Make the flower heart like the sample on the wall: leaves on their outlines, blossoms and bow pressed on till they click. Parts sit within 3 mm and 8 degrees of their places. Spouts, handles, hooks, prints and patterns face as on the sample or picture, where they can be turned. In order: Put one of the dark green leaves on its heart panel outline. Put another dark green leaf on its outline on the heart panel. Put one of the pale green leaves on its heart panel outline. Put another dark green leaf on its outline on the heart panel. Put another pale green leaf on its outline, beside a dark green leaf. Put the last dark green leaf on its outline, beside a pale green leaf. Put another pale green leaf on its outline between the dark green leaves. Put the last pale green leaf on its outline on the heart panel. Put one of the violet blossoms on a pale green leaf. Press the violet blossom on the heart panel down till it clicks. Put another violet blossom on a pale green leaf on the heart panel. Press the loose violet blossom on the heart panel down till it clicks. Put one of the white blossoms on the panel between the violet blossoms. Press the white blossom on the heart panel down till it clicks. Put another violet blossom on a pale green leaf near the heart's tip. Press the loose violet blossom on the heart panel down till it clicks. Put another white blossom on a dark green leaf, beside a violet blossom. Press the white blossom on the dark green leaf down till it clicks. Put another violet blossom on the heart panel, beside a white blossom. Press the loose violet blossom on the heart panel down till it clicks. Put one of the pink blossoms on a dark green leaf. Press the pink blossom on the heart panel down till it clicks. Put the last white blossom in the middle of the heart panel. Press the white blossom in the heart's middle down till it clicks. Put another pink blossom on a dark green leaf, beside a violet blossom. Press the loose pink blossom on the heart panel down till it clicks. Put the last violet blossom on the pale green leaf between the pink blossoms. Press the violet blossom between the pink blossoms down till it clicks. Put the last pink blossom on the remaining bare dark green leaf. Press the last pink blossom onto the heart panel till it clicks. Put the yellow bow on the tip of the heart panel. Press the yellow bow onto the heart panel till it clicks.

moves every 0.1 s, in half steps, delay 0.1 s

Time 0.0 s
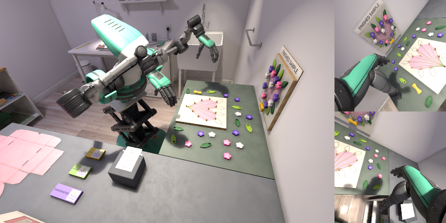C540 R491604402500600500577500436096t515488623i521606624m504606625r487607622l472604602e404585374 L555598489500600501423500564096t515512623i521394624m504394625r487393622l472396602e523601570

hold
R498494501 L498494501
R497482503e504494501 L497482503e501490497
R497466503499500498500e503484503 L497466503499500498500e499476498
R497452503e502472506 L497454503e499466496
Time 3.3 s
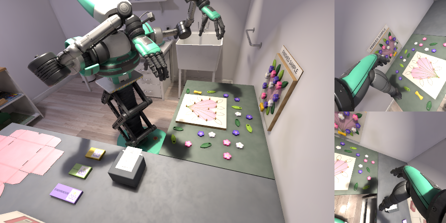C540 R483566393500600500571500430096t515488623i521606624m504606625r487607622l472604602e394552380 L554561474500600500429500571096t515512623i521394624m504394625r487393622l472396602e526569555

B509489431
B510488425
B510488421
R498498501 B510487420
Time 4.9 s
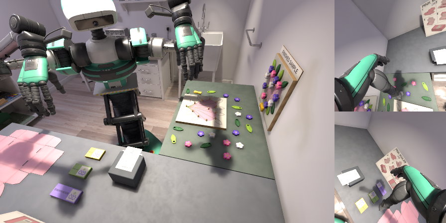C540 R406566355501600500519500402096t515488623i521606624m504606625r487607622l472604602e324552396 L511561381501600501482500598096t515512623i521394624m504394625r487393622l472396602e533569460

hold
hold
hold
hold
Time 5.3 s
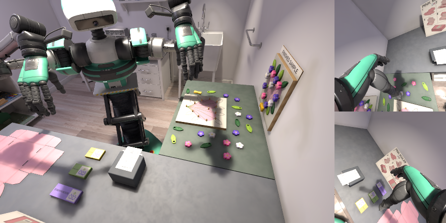C540 R406566355501600500519500402096t515488623i521606624m504606625r487607622l472604602e324552396 L511561381501600501482500598096t515512623i521394624m504394625r487393622l472396602e534569460

hold
Lm500503500
Li498500500m500520498r500513502l500503502
Li496500500m500547483r500546492l502524507
Li495500500m502557459r502562468l506556494
Li496500500m502541454r503552450l507562465
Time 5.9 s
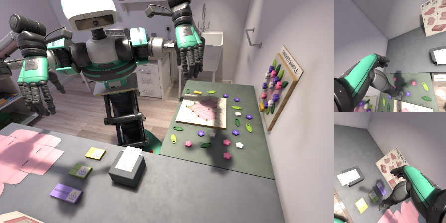C540 R406566355501600500519500402096t515488623i521606624m504606625r487607622l472604602e324552396 L511561381501600501482500598092t515512623i519394624m504416622r487410623l472401605e534569460

Lm502517466r502523453l505539452
Lr501505474l501511465
Lm500501495l500498486
L500500500t500499500i500505501r500500497l500500495
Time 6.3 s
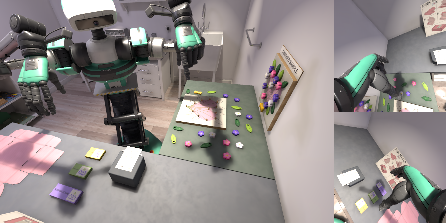C540 R406566355501600500519500402096t515488623i521606624m504606625r487607622l472604602e324552396 L511561381501600501482500598072t515512623i515395624m506456576r490460569l478461565e534569460

L502524499t500494501i500511501m500500499l501500497
L504558499t500488502i500516499
L512586498500498500500t500486500i500514494
L520600496t500487495i500513486
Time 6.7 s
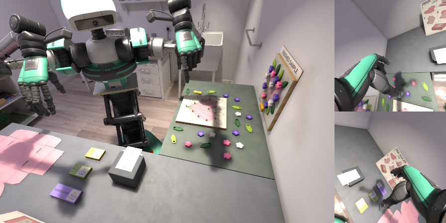C540 R406566355501600500519500402096t515488623i521606624m504606625r487607622l472604602e324552396 L511564381501600501482500598064t515509624i515403625m506457574r490460567l479461560e534571464

L527604493503498501500t500489491i501512484
L529604493503498501500t500488484i501510489
L531604492503496501500t500490486i500503495
L531606492t501489490i500503499
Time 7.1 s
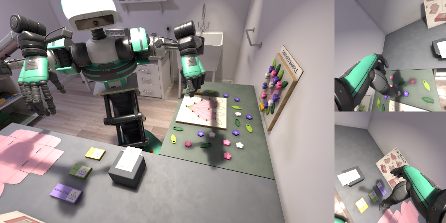C540 R406566355501600500519500402096t515488623i521606624m504606625r487607622l472604602e324552396 L516587380500600502481498598035t516490616i516423608m506456574r490460566l479461560e536572476

L531604492502498499500t500496496i500503500
L532604494502498499500t500497499
L531604492503496501500t500498499i500502499r500499499
L531606492t500501500i500501500
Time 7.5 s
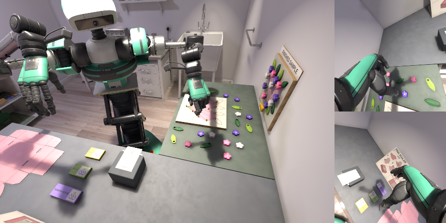C540 R406566355501600500519500402096t515488623i521606624m504606625r487607622l472604602e324552396 L523609378500600504479496598025t516481606i516427608m506456574r490460566l479461560e536572482

L531604492502498499500t500499500i500502499
L532602494502498499500t501496499i501506498m500500498r500500498l500500498
L529596493502496499500t500501500i500499500m500500499r500500499l500501500
L531590492t500500501m500500501r500500501l500501500
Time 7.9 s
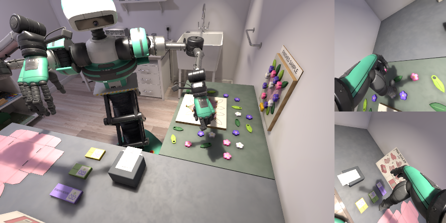C540 R406566355501600500519500402096t515488623i521606624m504606625r487607622l472604602e324552396 L529631377499600506477494597022t516480606i517429607m506456574r490460565l479461559e536575482

L531580492500498500500t500501501m500500501l500500501
L532572494503498501500e496520482
L527558493503496501500
L525544494
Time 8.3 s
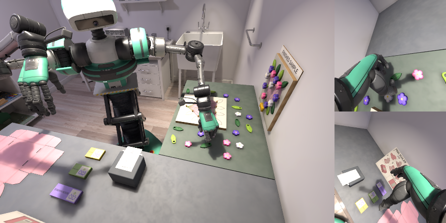C540 R406566355501600500519500402096t515488623i521606624m504606625r487607622l472604602e324552396 L536649376498600508476492597023t516479607i517427607m506456574r490460566l478461560e535581478

L518536496
L512528498
L506520498
L502514499
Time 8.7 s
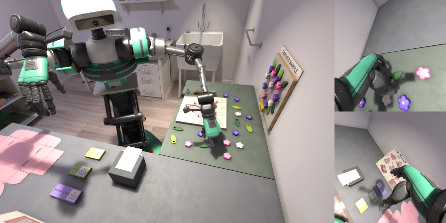C540 R406566355501600500519500402096t515488623i521606624m504606625r487607622l472604602e324552396 L540657375497600508475491596023t517479607i517427607m506456574r490460566l478461560e535584476

L500508500
hold
hold
L500500500
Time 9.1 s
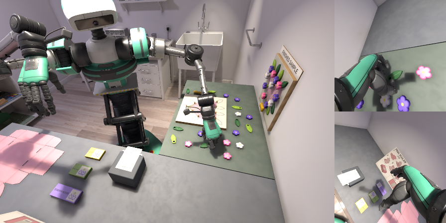C540 R406566355501600500519500402096t515488623i521606624m504606625r487607622l472604602e324552396 L540659375498600508474492596023t517479607i517427607m506456574r490460566l478461560e534585475

L499502503502500499500
L497506505
L497508503
L499510503
L500512500
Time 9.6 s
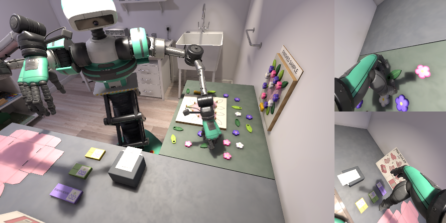C540 R406566355501600500519500402096t515488623i521606624m504606625r487607622l472604602e324552396 L540660375498600509474491596023t517479607i517427607m506456574r490460566l478461560e534585475

L500512500
L500512500500502500500
L500512500
L500510500
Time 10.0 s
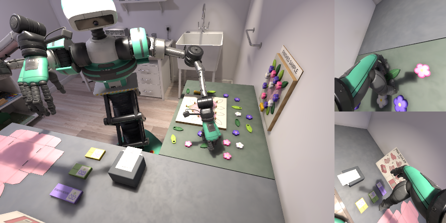C540 R406566355501600500519500402096t515488623i521606624m504606625r487607622l472604602e324552396 L540663375498600509475491596023t517479607i517427607m506456574r490460566l478461560e534586475

L500508500
L500506500
L500508500
L500508500
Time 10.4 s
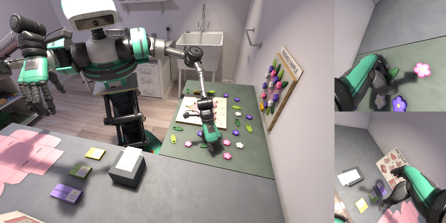C540 R406566355501600500519500402096t515488623i521606624m504606625r487607622l472604602e324552396 L540665375498600509475491596023t517479607i517427607m506456574r490460566l478461560e534587474

L500508500
L500508500
L500498500
L499498503
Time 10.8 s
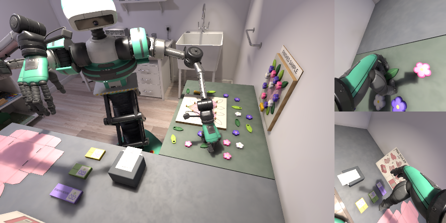C540 R406566355501600500519500402096t515488623i521606624m504606625r487607622l472604602e324552396 L540666375498600508475491597022t517479607i517428606m506456574r490460566l478461560e534588474

Li500500502
L500500500i500500501
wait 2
Lt500496500i500504500
Lt501495500i501505500
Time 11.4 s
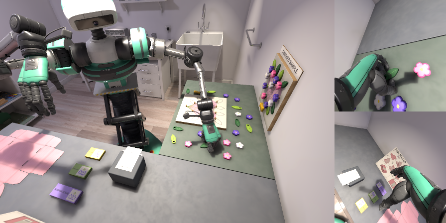C540 R406566355501600500519500402096t515488623i521606624m504606625r487607622l472604602e324552396 L540666375498600509475491596022t517479607i517427608m506456574r490460566l478461560e534588474

hold
Li501505500
Lt500498500i500505500
Li500505500
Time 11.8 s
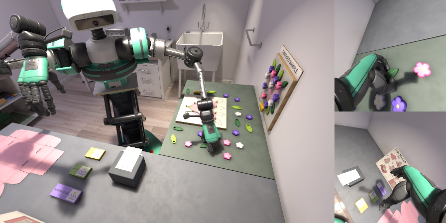C540 R406566355501600500519500402096t515488623i521606624m504606625r487607622l472604602e324552396 L540666375498600509475491596014t517474607i518433608m506456574r490460566l478461560e534588474

Li500502500
Lt500500499i500502499r500500499l501500499
Lt500497498i501504498m500500497r500500497l501500498
Lt500495498i501505498l501500497
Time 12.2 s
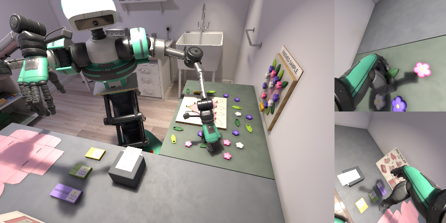C540 R406566355501600500519500402096t515488623i521606624m504606625r487607622l472604602e324552396 L540666375498600509475491596013t517474606i518435608m506457574r490460566l479461559e534588474

Li501505498m500500497r500500497
Lt501494499i501507498m500500497r500500497l501500497
Lm500500497r500500497
Li501507497m500500497r500500497l500500498
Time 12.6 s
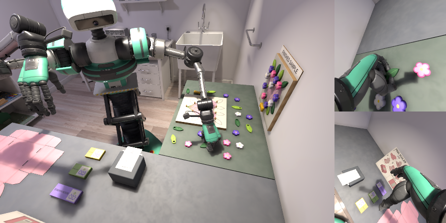C540 R406566355501600500519500402096t515488623i521606624m504606625r487607622l472604602e324552396 L540666375498600509475491596012t517472606i518435608m506456570r490460562l479461556e534588474

Lt500495498m500500497r500500497l500500498
hold
Lm500500497r500499497l500499498
L499498503
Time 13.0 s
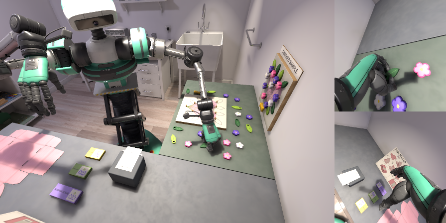C540 R406566355501600500519500402096t515488623i521606624m504606625r487607622l472604602e324552396 L540666375498600509475491596011t518472607i518436608m506456567r490460559l479461554e534588474

L499490509500502500500m500500497l500499498
L500480521500508500500
L499466544500520500500m500499498r500499499l500499499
L496456566500530500500
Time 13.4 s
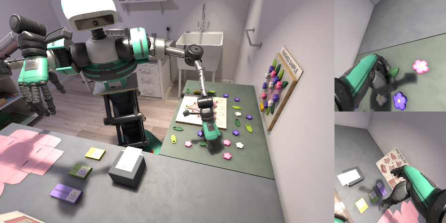C540 R406566355500600500519500402096t515488623i521606624m504606625r487607622l472604602e324552396 L540663378498600509479491597011t517472607i518436608m506456563r490459557l478460552e534586476

L496448581500536500500
L496446587500538500500r499499499l500499499
L497446589501538502500
L495454590501540502500
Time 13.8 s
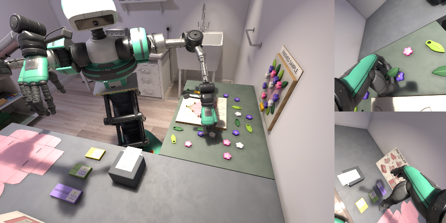C540 R406566355501600500519500402096t515488623i521606624m504606625r487607622l472604602e324552396 L539653395501600509504491600012t517472607i518436608m506455562r490458556l478458551e536570489

L494472588501540502500
L495490590500540500500
L497498589500540500500
L497500589501540502500
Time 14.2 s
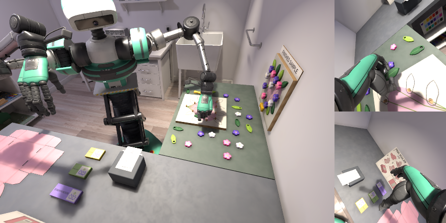C540 R406566355501600500519500402096t515488623i521606624m504606625r487607622l472604602e324552396 L537648413504600508531491594012t517472607i518436608m506455562r490458556l478458551e532555500

L495500590501540502500
L497500589501540502500
L498500591500540500500
L496500592502540499500
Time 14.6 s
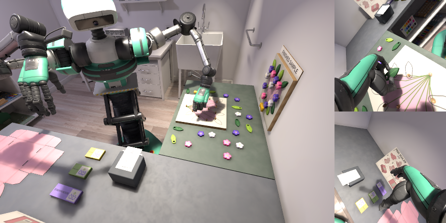C540 R406566355501600500519500402096t515488623i521606624m504606625r487607622l472604602e324552396 L537648432505600507556491582012t517472607i518436608m506455562r490458556l478458551e528551509

L495500590503538501500
L497500589503538501500
L497502589500538500500
L497506583500536500500
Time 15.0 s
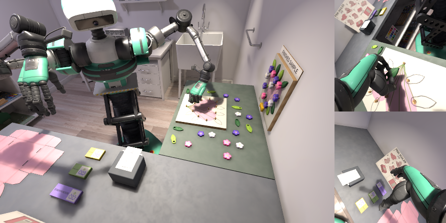C540 R406566355501600500519500402096t515488623i521606624m504606625r487607622l472604602e324552396 L535648450507600505577491564012t517472607i518436608m506455562r490458556l478458551e523548518

L498516566503530501500
L498524547503520501500
L500528525502512499500
L501524510
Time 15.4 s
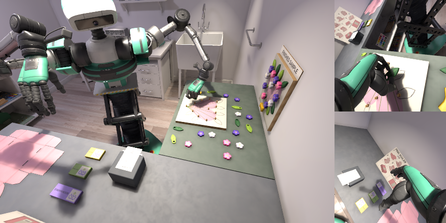C540 R406566355501600500519500402096t515488623i521606624m504606625r487607622l472604602e324552396 L534651463508600504587491548012t517472607i518436608m506455562r490458556l478458550e520548522

L501518502
L500510500
L498506501
hold
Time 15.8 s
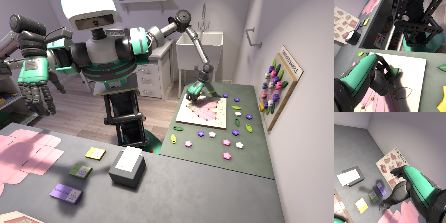C540 R406566355501600500519500402096t515488623i521606624m504606625r487607622l472604602e324552396 L535655463508600504588491547012t517472607i518436608m506455562r490458556l478458550e521549521

hold
hold
L499498496500508500500
L496498495500516500500
L496502495500514500500
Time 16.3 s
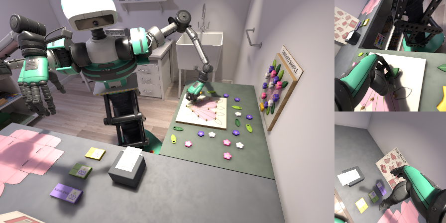C540 R406566355501600500519500402096t515488623i521606624m504606625r487607622l472604602e324552396 L534655463508600504589491545012t517472607i518436608m506455562r490458556l478458550e521550520

L499508498
L500514500
L500516500
L500512500
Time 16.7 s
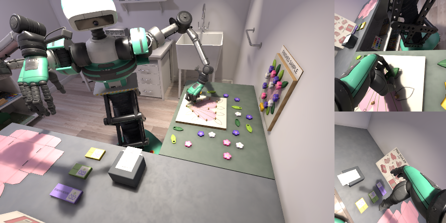C540 R406566355501600500519500402096t515488623i521606624m504606625r487607622l472604602e324552396 L534657462509600504591491540012t517472607i518436608m506455562r490458556l478458550e523551519

L499506498
L500502500
L501502502
L501502502
